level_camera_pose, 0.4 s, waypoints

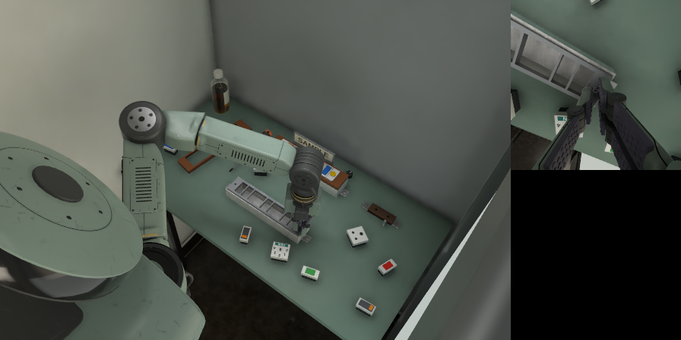R 101 1073 629, 0 100 0, 99 0 -16, 7. Base. Camera 1130, -1 80 60, 100 1 0
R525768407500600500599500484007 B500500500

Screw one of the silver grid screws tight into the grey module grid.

R524769408500600500551500414000
